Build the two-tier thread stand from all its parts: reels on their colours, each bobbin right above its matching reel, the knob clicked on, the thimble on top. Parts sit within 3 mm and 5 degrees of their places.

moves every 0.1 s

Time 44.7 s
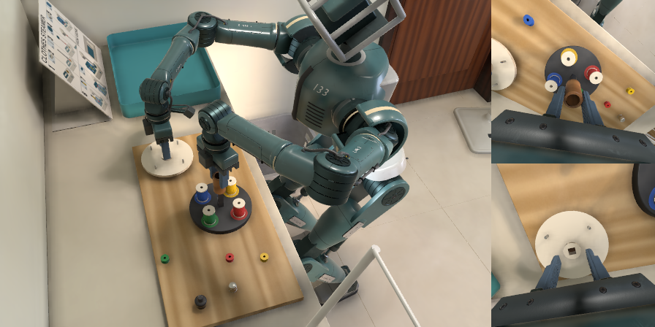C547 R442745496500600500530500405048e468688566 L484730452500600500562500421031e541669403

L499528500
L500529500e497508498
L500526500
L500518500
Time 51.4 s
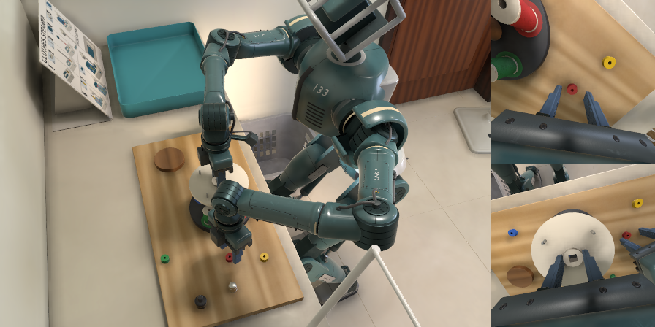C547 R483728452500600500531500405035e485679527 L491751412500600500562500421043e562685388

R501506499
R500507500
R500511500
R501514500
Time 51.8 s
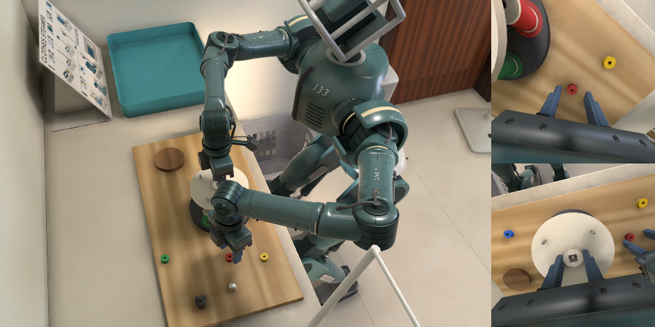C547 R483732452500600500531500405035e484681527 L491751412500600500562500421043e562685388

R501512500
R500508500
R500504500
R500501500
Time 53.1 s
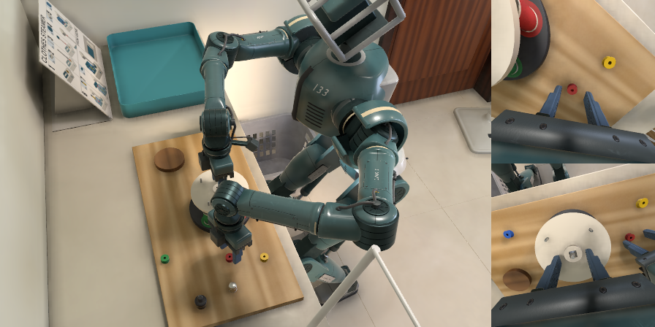C547 R483730453500600500531500405047e484681527 L491751412500600500562500421043e562685388

R501481527e488483527
R500490541
R501501545
R502510545
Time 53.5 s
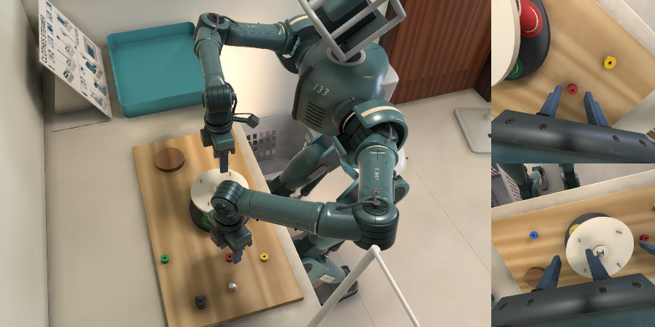C547 R484728470500600499531500405047e477676542 L491751412500600500562500421043e562685388

R501515545
R501519544
R501523541
R501527537
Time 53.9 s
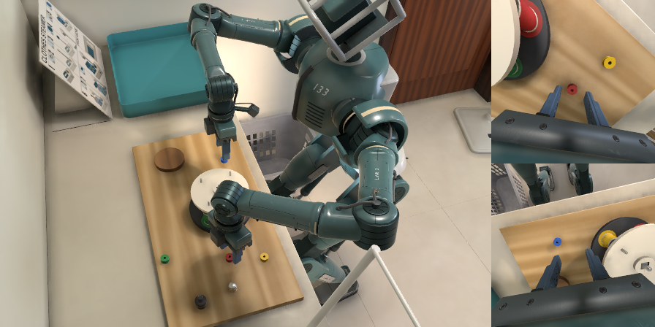C547 R484737488499600499531500405047e471678560 L491751412500600500562500421043e562685388

R501530531e494511527
R501529521e496510518
R501524511
R500515504
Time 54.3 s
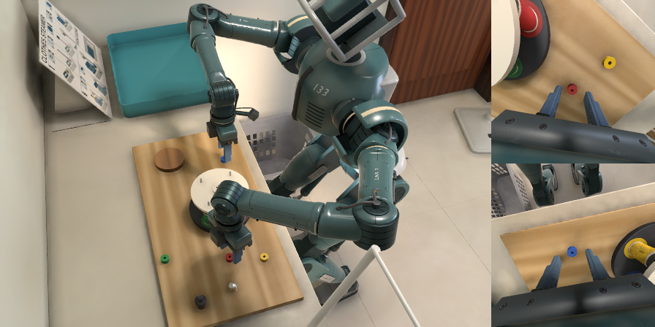C547 R484748496500600500531500405047e469683568 L491751412500600500562500421043e562685388

R500506501
hold
hold
R499507501500500500486
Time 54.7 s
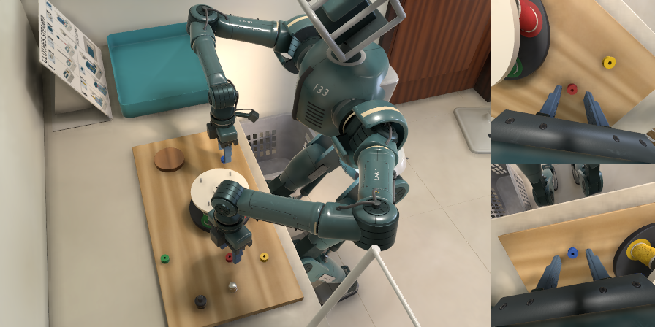C547 R484749496500600500531500405047e469684568 L491751412500600500562500421043e562685388

R498514501
R498515500
R499511499
R500506500
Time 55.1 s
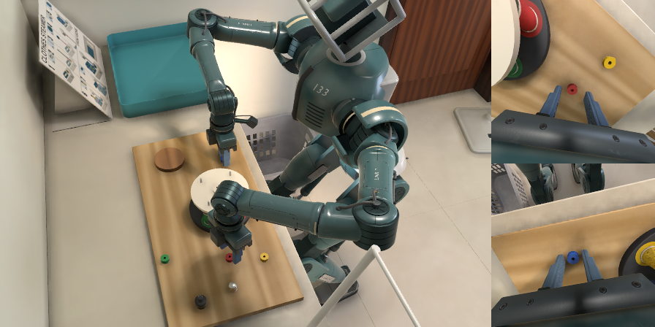C547 R484755497500600500531500405033e468687568 L491751412500600500562500421043e562685388

hold
hold
R500500500500500500482
hold
hold
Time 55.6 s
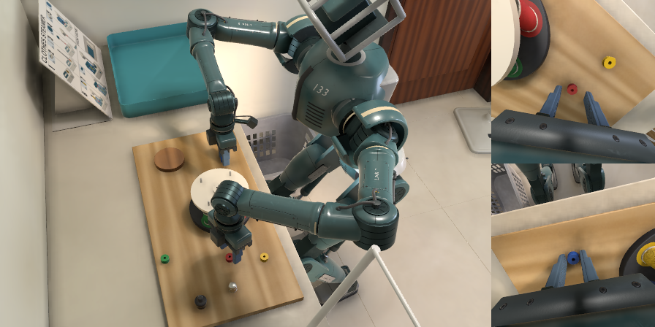C547 R484755497500600500531500405021e468688568 L491751412500600500562500421043e562685388

hold
R500498500
R500488500
R499476497500500500494
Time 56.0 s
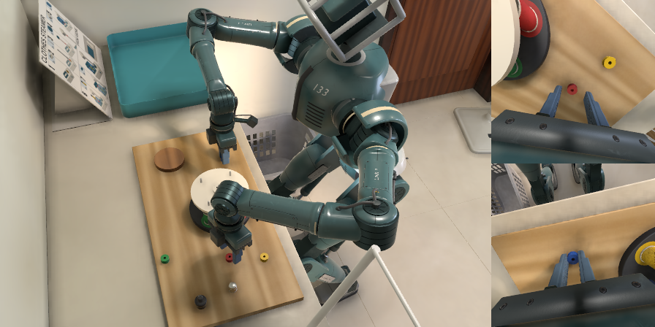C547 R484753497500600500531500405019e468687568 L491751412500600500562500421043e562685388

R495467487
R491462476
R489464466
R487470460
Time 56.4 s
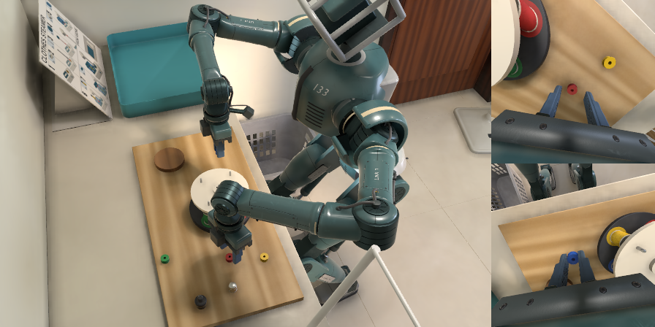C547 R480738487500600500531500405019e470680561 L491751412500600500562500421043e562685388

R485477456e512490459
R484481455
R484487456
R486493461
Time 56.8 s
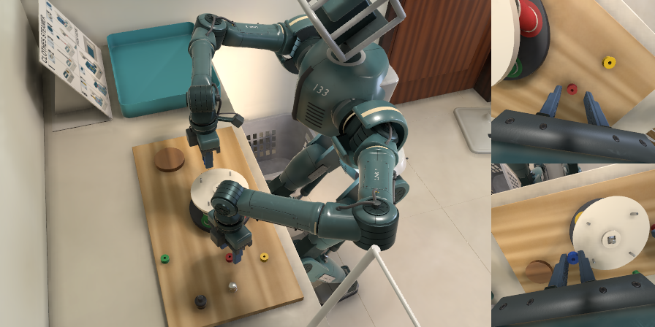C547 R474729468501600500531500405019e476678542 L491751412500600500562500421043e562685388

R489500471
R493505481
R496505491
hold
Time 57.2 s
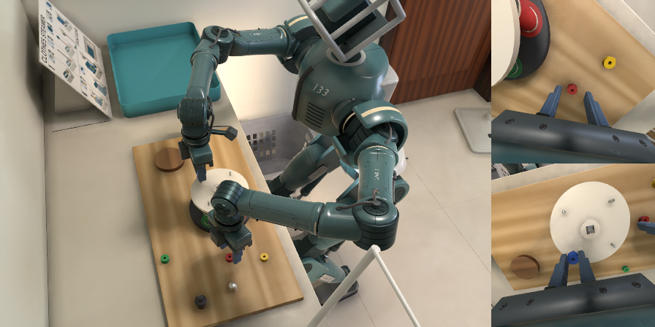C547 R470730459501600500531500405019e480680533 L491751412500600500562500421043e562685388

hold
R500501500
hold
hold
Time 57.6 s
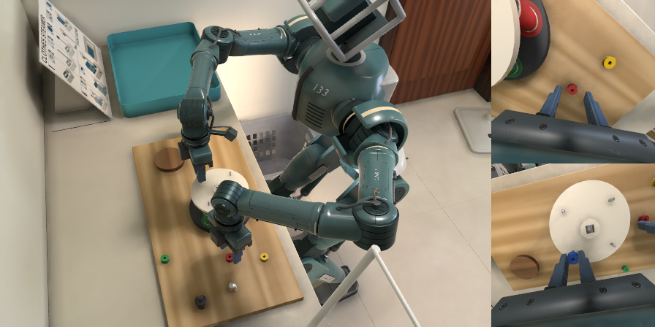C547 R470730459500600500531500405019e480680533 L491751412500600500562500421043e562685388

R500502500
R500505500
R500507500
R500507500
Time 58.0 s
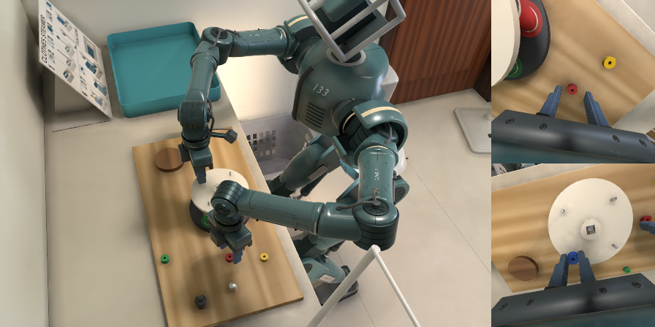C547 R470732459500600500531500405019e480681533 L491751412500600500562500421043e562685388

R500508500
R500508500
R500506500
R500504500
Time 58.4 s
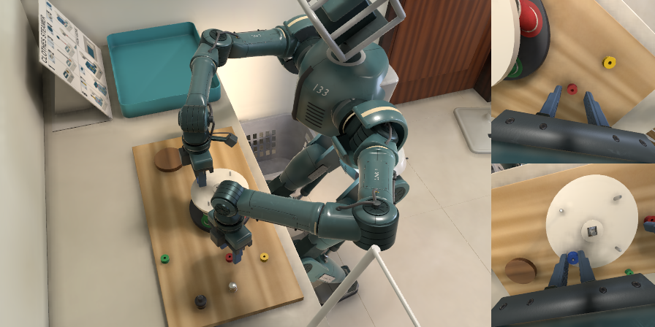C547 R470735459500600500531500405019e479683533 L491751412500600500562500421043e562685388

hold
hold
hold
R500500500500500500512 L500500500500500500490
hold
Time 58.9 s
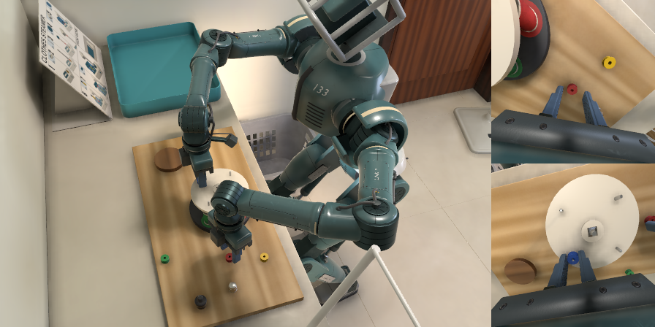C547 R470735459500600500531500405025e479683533 L491751412500600500562500421034e562685388

hold
hold
R500493500
R499480501
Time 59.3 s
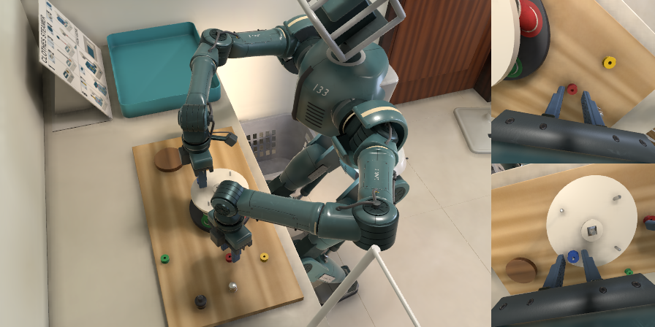C547 R470733459501600500531500405031e479682533 L491751412500600500562500421033e562685388

R492475509
R479479523
R470486533
R467491537
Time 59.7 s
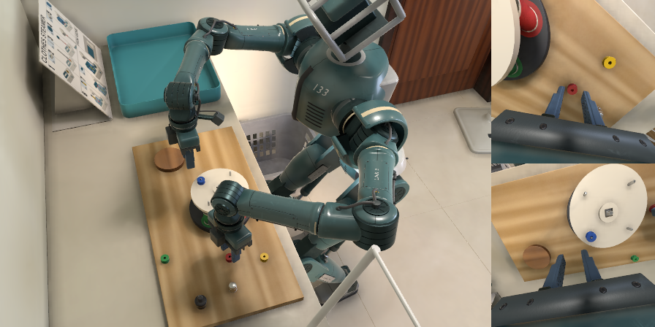C547 R461725470500600500531499405031e477678541 L491751412500600500562500421033e562685388

R467495537 L500504500
R467497537 L499510500
R471500532 L498514500
R477503525501500501500 L499513500
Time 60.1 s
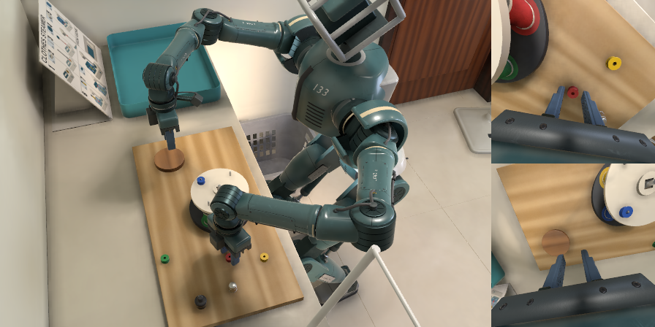C547 R448724485501600500531499405031e472679554 L491755412500600500562500421033e561687388

R486504516 L500508500
R495502506
R499500501 L500501500
hold
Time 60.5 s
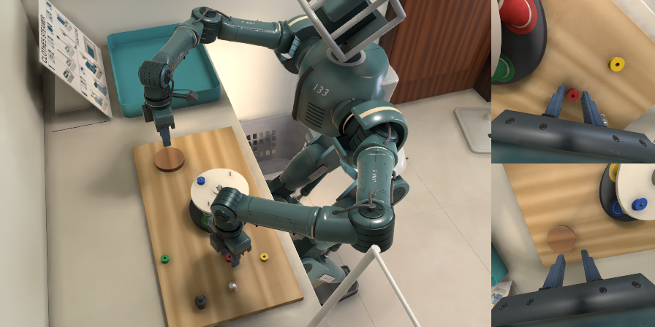C547 R445725488500600500531500405031e471680557 L491757412500600500562500421033e561687388

hold
L500500500500500500482
hold
hold
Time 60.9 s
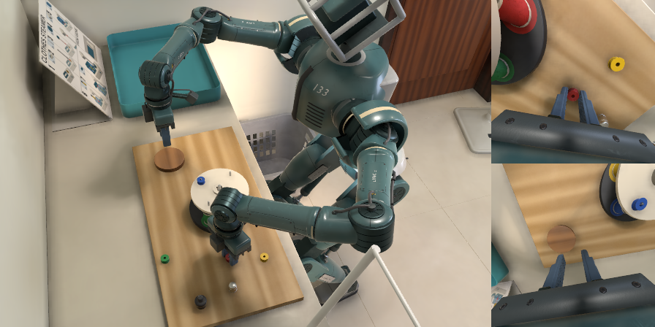C547 R445725488500600500531500405031e471679557 L491757412500600500562500421020e561687388

hold
hold
hold
L500494501500500500494
L500484501
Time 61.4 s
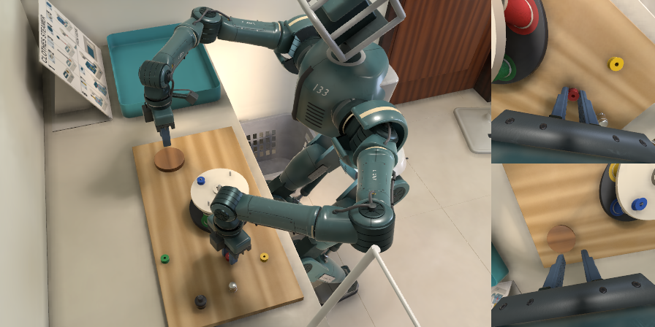C547 R445725488500600500531500405031e471679557 L491755412500600500562500421020e561687388

L501472506
L502463513e502484503
L504460522e500481505
Re501497501 L505464529
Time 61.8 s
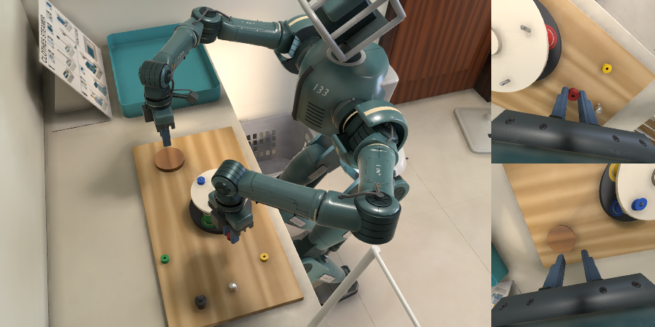C547 R445725488500600500531500405031e471679557 L492739420500600500562500421020e562681389

L506470536
L506476540
L507483541
L507491539
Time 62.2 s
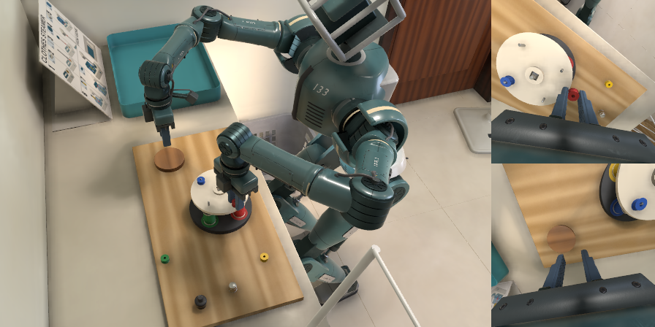C547 R445725488500600500531500405031e471679557 L495729437500600499562500421020e558674393

L505498532
L503504522
L501506512
L500504504
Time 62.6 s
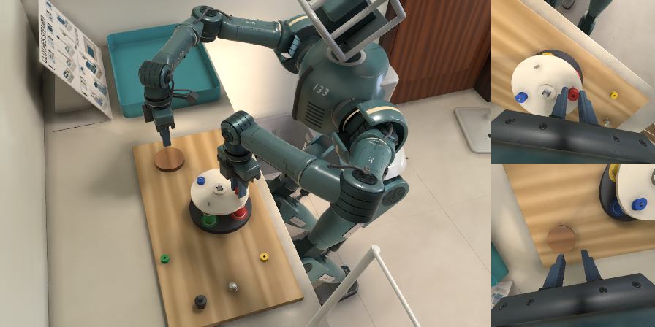C547 R445725488500600500531500405031e471679557 L496731445500600500562500421020e553672395

hold
hold
L500500500
L500501500
L501504500e501498501
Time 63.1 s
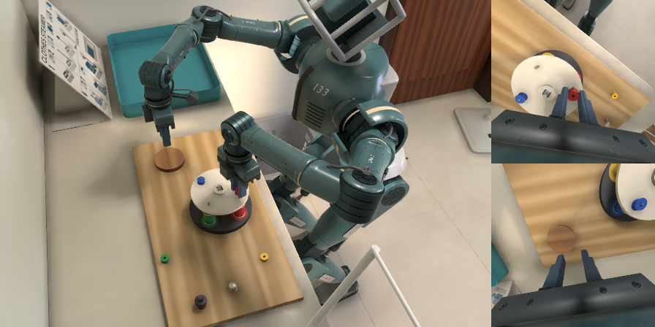C547 R445725488500600500531500405031e471679557 L496731445500600500562500422020e553673395

L501506500
L500507501
L500508500
L500508500
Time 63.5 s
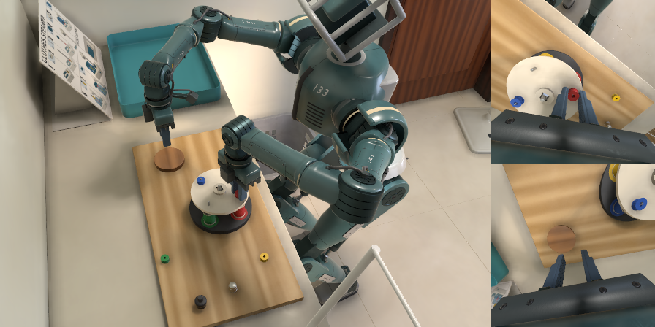C547 R445725488500600500531500405031e472679557 L497735445500600500562500421020e553673395

L500507500
L500505500
L500503500
hold
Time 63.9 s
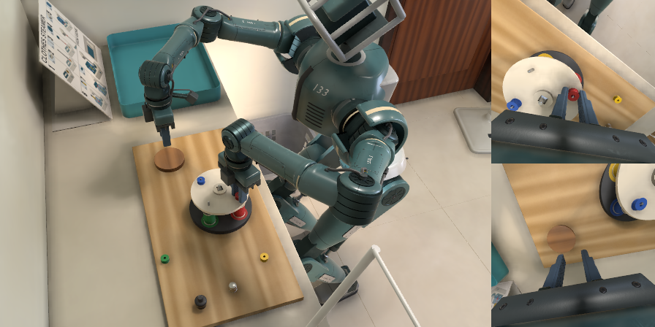C547 R445725488500600500531500405031e472679557 L497737445500600500562500421020e552674395

hold
hold
L500500500500500500513
hold
hold
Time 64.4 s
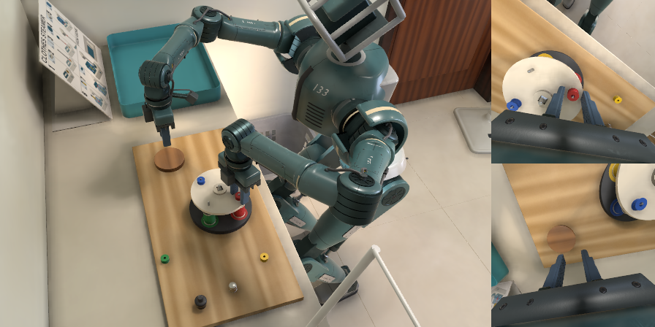C547 R445725488500600500531500405031e472679557 L497737445500600500562500421033e552674395

hold
L500493500
L500480500
L505477490
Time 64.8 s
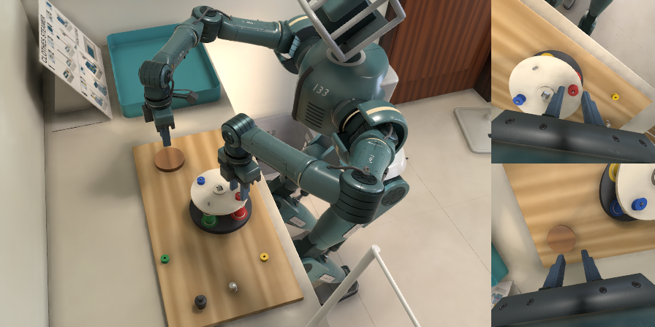C547 R445725488500600500531500405031e472679557 L497731445500600500562500421033e553673395

L513486474
L518500463e535513485
L520512460e537518485
L519520461
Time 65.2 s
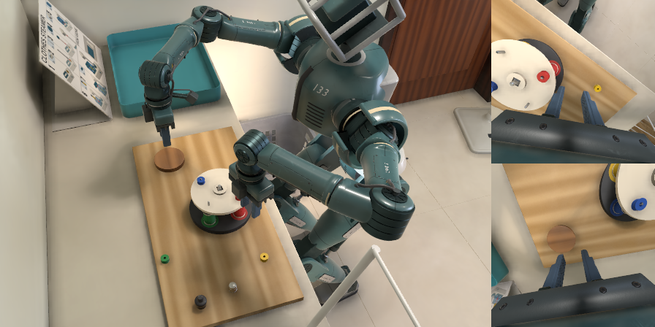C547 R445725488500600500531500405031e472679557 L504732429500600500562500421033e567678389

L518525463
L517528466
L515530470
L511528477
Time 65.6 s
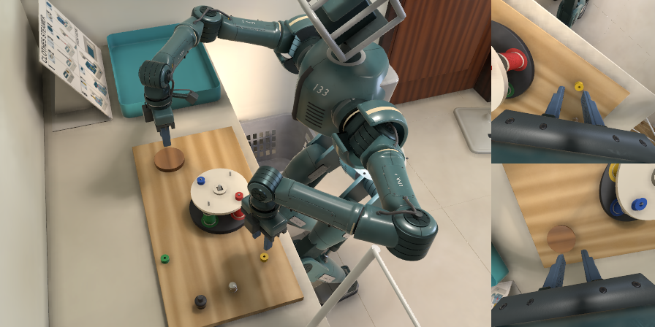C547 R445725488500600500531500405031e471679557 L511745415500600500562500421033e580689385

L506523487
L502515495
L501507498
hold
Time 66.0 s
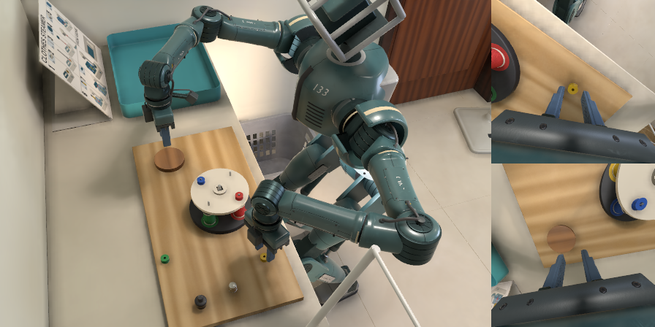C547 R445725488500600500531500405031e471679557 L512750412500600500562500421033e583693385

hold
hold
L499507501
L499513501
L500514500
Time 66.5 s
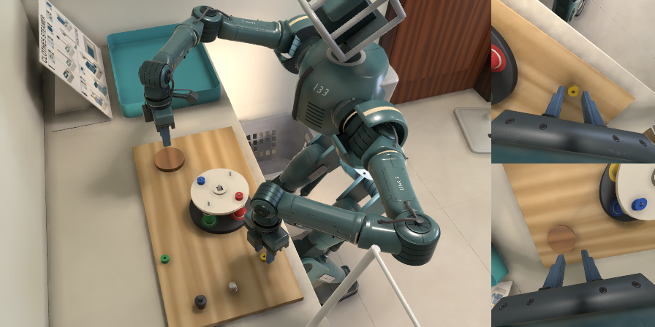C547 R445725488500600500531500405031e472679557 L512753412500600500562500421033e582693385

L500511500
L500506500
hold
L500500500
hold
L500500500500500500482
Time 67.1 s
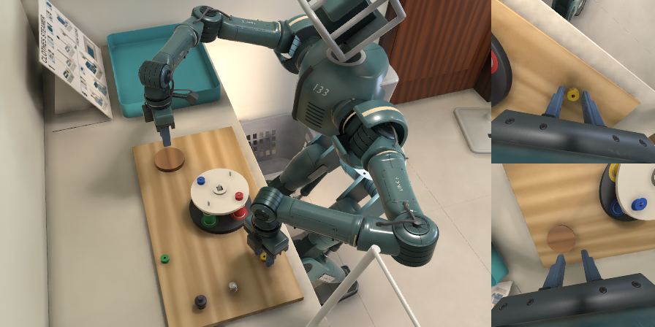C547 R445725488500600500531500405031e472679557 L512756412500600500562500421033e582694385

hold
hold
hold
hold
hold
